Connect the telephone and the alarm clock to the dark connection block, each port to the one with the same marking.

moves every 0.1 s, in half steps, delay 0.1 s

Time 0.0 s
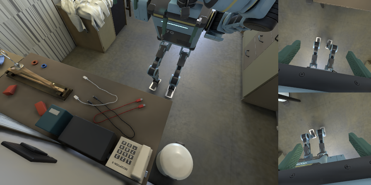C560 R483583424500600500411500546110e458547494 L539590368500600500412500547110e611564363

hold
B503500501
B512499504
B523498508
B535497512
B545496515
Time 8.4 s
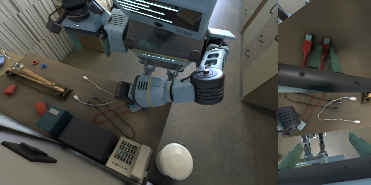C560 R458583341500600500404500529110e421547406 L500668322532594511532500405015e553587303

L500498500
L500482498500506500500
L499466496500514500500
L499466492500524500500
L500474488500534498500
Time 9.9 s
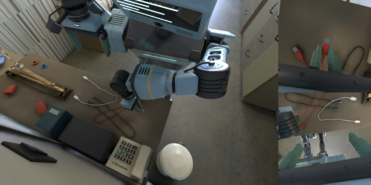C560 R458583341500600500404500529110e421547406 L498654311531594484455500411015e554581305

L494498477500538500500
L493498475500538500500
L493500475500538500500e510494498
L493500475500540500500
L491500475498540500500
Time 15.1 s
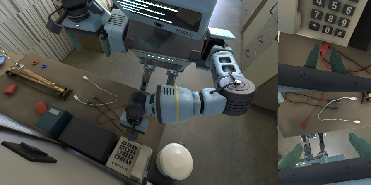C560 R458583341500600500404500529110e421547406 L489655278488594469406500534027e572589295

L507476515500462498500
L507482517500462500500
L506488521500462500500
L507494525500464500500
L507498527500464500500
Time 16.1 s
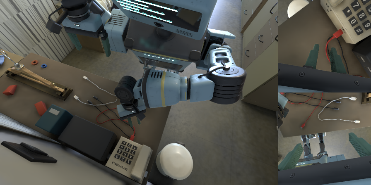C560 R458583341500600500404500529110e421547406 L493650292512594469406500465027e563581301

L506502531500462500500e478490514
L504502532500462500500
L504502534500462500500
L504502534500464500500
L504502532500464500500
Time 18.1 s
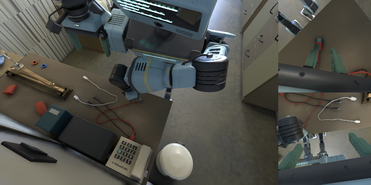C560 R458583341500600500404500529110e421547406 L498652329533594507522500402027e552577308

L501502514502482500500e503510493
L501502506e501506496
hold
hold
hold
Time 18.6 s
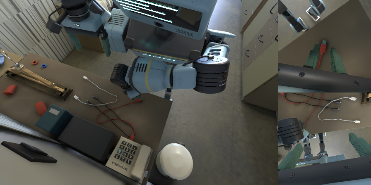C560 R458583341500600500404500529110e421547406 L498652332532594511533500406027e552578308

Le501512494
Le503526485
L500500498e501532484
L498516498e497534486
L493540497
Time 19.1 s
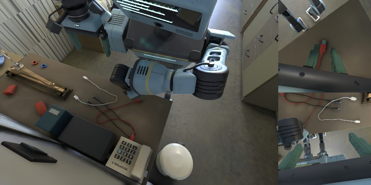C560 R458583341500600500404500529110e421547406 L498653332532594512533500406027e553582305

L491552498
L493550497
L496542499498500500500
L498534500
L498522500
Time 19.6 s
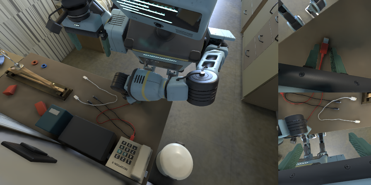C560 R458583341500600500404500529110e421547406 L496665331532594511533500405027e550591304

L500510500
hold
hold
R496500499
R479500498 L500502500
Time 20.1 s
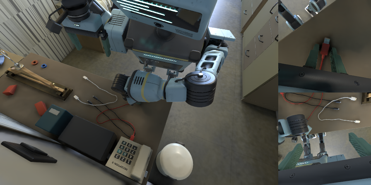C560 R458583341500600500404500529110e421547406 L496667331532594511533500405027e549592304

R458500496
R435500492 L500502500
R419502489 L498502500502500500473
R414502488
R416500487 L500498498500502500500
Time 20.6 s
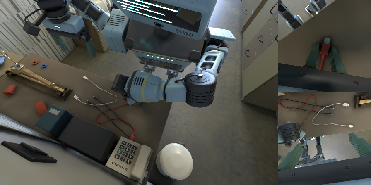C560 R442583338500600500404501529110e416552406 L496668331532594511533500406020e549593303

R433500490 L500482498500506500500
R452500493 L499464496500512500500
R475500497 L496464491500524500500e500494502
R494500499 L495470487500534500500e498510498
L493474485500538500500e495520497
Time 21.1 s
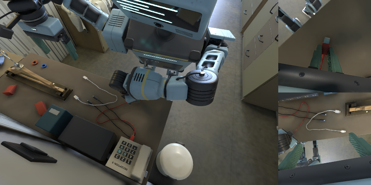C560 R429583336500600500404501529110e411556406 L495661330534594507519500402015e550591304

L493476483500538500500e492516500
L493478483500538498500e492512501
L490480481498538500500e492512501
L490486481500538500500e496516499
L488486480500538500500e494518499
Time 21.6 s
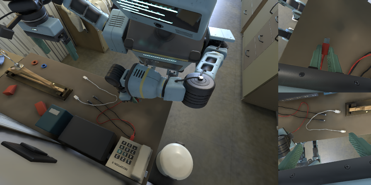C560 R429583336500600500404500529110e411556406 L493655325534594494483500401015e548595304

L488490478500540500500e492510501
L486494478500540500500e496508501
L485494476498538500500e494508501
L485498476500538500500
L485498474500538500500
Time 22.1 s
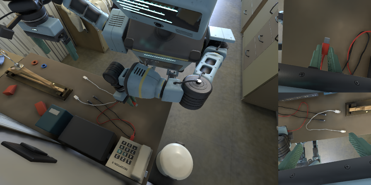C560 R429583336500600500404500529110e411556406 L489653319530594482448500415015e547598304

L483500473500538500500
L483500473500538500500
L483502475500538500500
L483502475500538500500e502484502
L481502473500538500500
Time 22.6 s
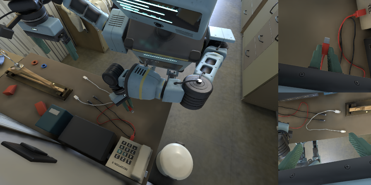C560 R429583336500600500404500529110e411556406 L485653312522594473421500439015e547598303

L481500475498538502500
L483502475500538502500
L483502475500538500500
L483502475500538500500
L481502475500540500500
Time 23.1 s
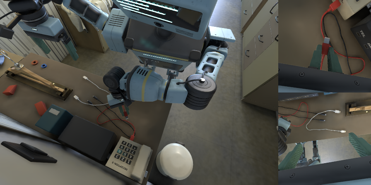C560 R429583336500600500404500529110e411556406 L480653304510594466404500471015e549596303

L481500475500540500500
L481500475500538500500
L481502477500538500500
L481502477500538500500
L481504477498538500500
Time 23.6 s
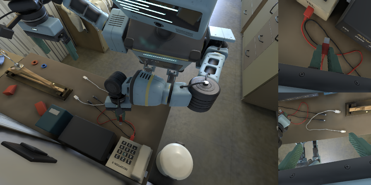C560 R429583336500600500404500529110e411556406 L475654298497594465400500508015e552597301

L477510476498538502500
L476520478500536502500
L475532484500524500500
L476538492500512500500
L485526499
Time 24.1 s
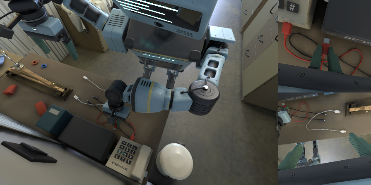C560 R429583336500600500404500529110e411556406 L468659292487593467407500537015e553601299

L496508501500502500500
L500500502
hold
L500500498
L499502492
L495502487500502500500
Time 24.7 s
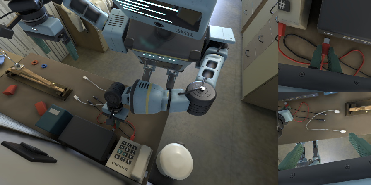C560 R429583336500600500404500529110e411556406 L467661292486593467408500538015e552603300

L493502485
L493500487
L493500487
L493500483
L492502479
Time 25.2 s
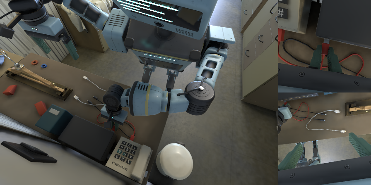C560 R429583336500600499404500529110e411556406 L466662290487594468408500539015e551604300

L489502476
L489502474
L488502470
hold
hold
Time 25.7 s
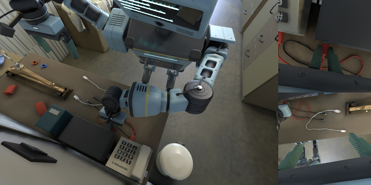C560 R429583337500600499404500529110e411556406 L466661289488595470408501539015e550604301

hold
L489502474
L489502474
L487502472
L486502468493500505500
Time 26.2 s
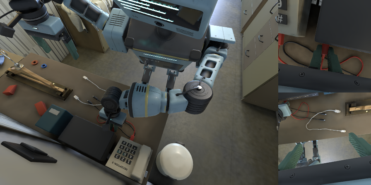C560 R429583337500600499404500529110e411556406 L466661288488594470408501539015e549604301

hold
hold
hold
L493502487496500503500
L500500500498500502500
L501500504500500502500
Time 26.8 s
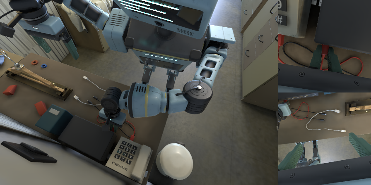C560 R429583337500600499404500529110e411556406 L465661288488594470408501539015e549604301

hold
hold
hold
hold
R494516499498514500460 L501500504500500500512
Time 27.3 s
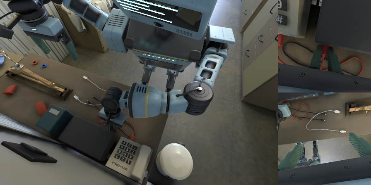C560 R429583336500600500404500529110e411556406 L465661288487594469408500539015e550604301

R488534500496528503460 L501496504
R484542501494534503460 L501478508
R484544499494536503460 L508456509
R483546497494536503460 L527442513
R483546497495536505463 L550440517
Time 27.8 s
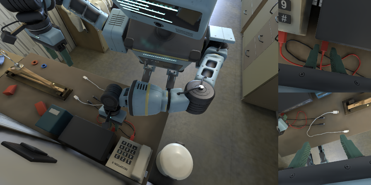C560 R426592336498600496414500551064e409559410 L466657289487594469408500539027e551601301

R484544499495538505500 L574456512
R484544499495538505500 L591472505
R484546499495536505500 L598482502
R484546499495536505500 L598484502
R482546501495536507500 L598484502e593484484
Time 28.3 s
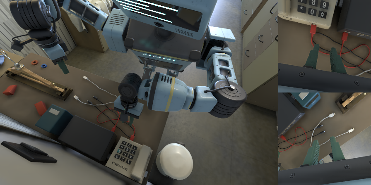C560 R421604335492599493437500578027e406562413 L486646292487594469408500539027e570594294

R482544501497536507500 L598484502e596484490
R482544501497538505500 L600484501
R484546501497538507500 L600484499
R482546501499536506500 L598484502
R482546499499536506500 L594484503
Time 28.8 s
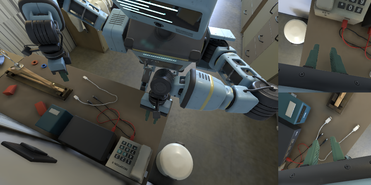C560 R416617336484599495469500595027e405563413 L513641292487594469408500539027e596591291

R482546501500538508500 L578488502
R484544501500538508500 L559492501
R482544501499536506500 L531496500
R482546503499536506500
R482546503500536508500 L500500500
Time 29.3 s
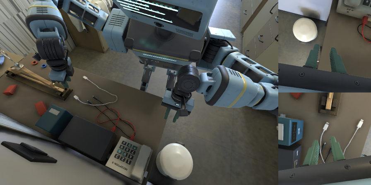C560 R411630336477597501504500600027e406562409 L531638292487594470408500539027e615592294

R484544503501536508500
R484544503501538506500
R484546503501538506500
R484546503503536506500e498510466
R484544503503536506500e488524468 Le500492502
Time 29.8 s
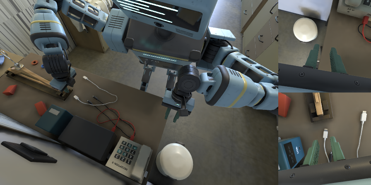C560 R407642337473596511539500592027e407562401 L532638292487595470408500539027e615592294

R486542503503534506500e489524472
R486536503503530506500
R492520501501516504500
hold
R500500502500500500500 L500500500
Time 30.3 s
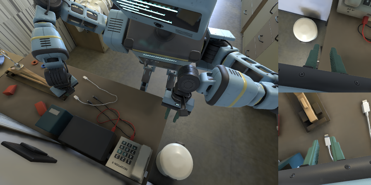C560 R403652337473594522562500578027e406566393 L531638292487595470408500539027e615591295

hold
R502504500
R506524497500502500500
R510546498
R510550498
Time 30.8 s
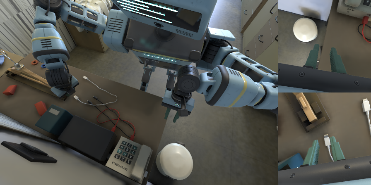C560 R404654337473594522563500578027e405566392 L531638292487595470408500539027e615591295

R508544499
R504536499e488526488
R500530500e479534498
R500518500e486522501
R500506500500502500500
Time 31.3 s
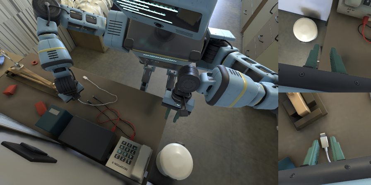C560 R405666337473594522563500577027e403573387 L531638292487595470408500539027e615591295

hold
hold
hold
R498502500500498500473
hold
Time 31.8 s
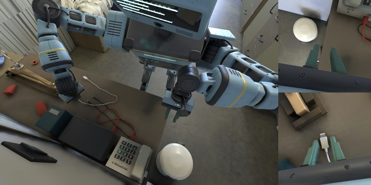C560 R405667337473594522564500577027e402573387 L531638292487595470408500539027e615591295

R500502500
hold
R500498500
R502484498500496498500
R502468498500490500500
R503464495500478500500
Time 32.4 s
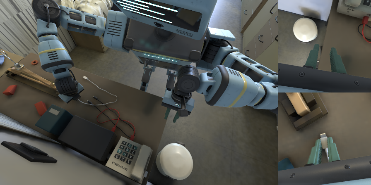C560 R405665336473594522562500578015e402573388 L531638292487595470408500539027e615591295

R502468491500468500500
R502472491500466500500
R504474491500464500500
R504474491500464500500
R504476491500464500500
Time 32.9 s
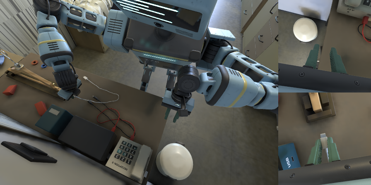C560 R406657335468594513538500592015e403570393 L531638292487595470408500539027e615591295

R506478489502464500500
R508482486500464500500
R510486486500464500500
R511488484500464500500
R513490481500464500500
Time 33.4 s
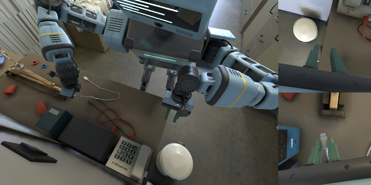C560 R408651331465594502505500600015e403569397 L531638292487595470408500539027e615591295

R513494481500464500500
R515496481500464500500
R517498481500464500500
R519502480500464500500
R518504478500464500500
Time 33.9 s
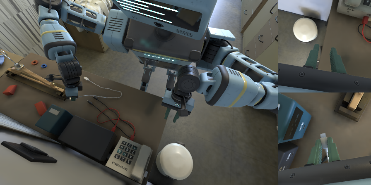C560 R412649326467594490470500595015e402569398 L531638292487595470408500539027e615591295

R518504476500464500500
R520506476500464500500
R520506478500464500500
R520504478500464500500
R520504478498464498500
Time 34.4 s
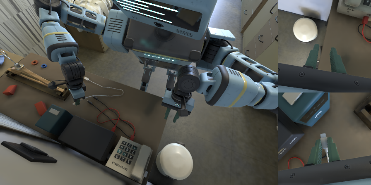C560 R417651320472594479439499580015e402570396 L531638292487595470408500539027e615591295

R520506478500464498500
R520506478500464500500
R522508476500464500500
R524516475500464500500
R526526475500468500500
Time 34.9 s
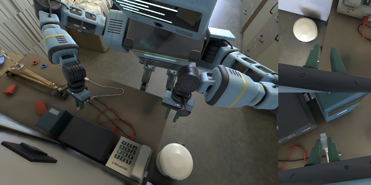C560 R423652314481594470416500554015e401572394 L531638292487595470408500539027e615591295

R522534477498478500500
R517538483498490500500
R508524490
R504508497
hold
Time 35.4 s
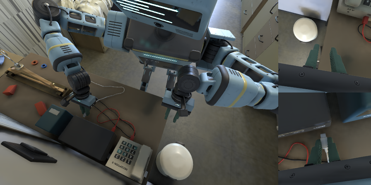C560 R428660309486593467408500539015e402574387 L531638292487595470408500539027e615591295

hold
R496498491502500500500
R493498483
R493500483
R493500485e499508492
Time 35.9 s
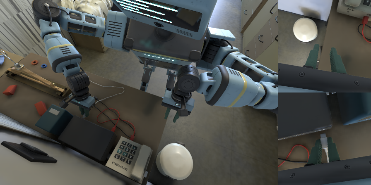C560 R428660307486594468408500539015e403574385 L531638292487595470408500539027e615591295

R495498485
R493500485
R492500481
R489500476
R487500472
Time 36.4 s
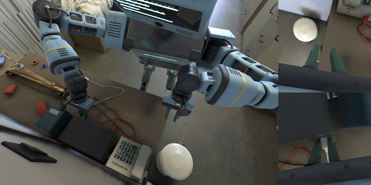C560 R427660305487594469408500539015e403575383 L532638293487594470408500539027e615591295

R484502468
R484502468
hold
R486502470
hold
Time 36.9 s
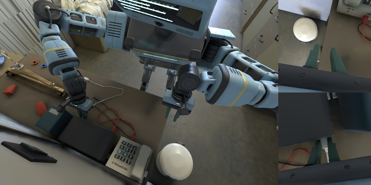C560 R427660304487595471408500539015e403575382 L532637293487594470408500539027e615591295

hold
R486502470489500504500
R485502466487500505500
R485502466487500505500
hold
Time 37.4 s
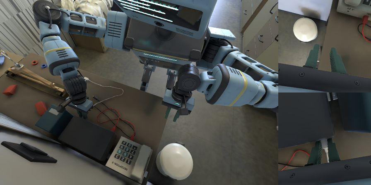C560 R426660303487594470408500539015e403575382 L532637293487594470408500539027e615591295

hold
R493500485496500501500
R500500502498500498500
R503500506498500500500
R503500504500500500500
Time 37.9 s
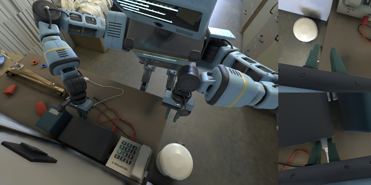C560 R426660303487594469408500539015e403575383 L531638292487595470408500539027e615591295

hold
hold
R500500500500500500500
hold
hold
hold
